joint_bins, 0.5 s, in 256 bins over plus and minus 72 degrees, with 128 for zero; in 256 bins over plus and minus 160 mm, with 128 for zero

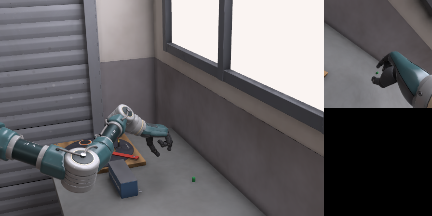R joints 67 38 -69 94 26 -68 62, 694 -119 114, 29 -2 -96, 95 -7 29, 18, tips 15 23 125, 15 70 125, 6 44 74, -10 40 66, -22 39 60. Torso joints 634. Base. Camera 66 -1438 783, 41 85 -33, 90 -44 -2

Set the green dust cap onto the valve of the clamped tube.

136 114 130 72 164 139 87 49 128 128 128 128 128 128 128 128 128 128 128 128 128 128 128 128 128 128 128
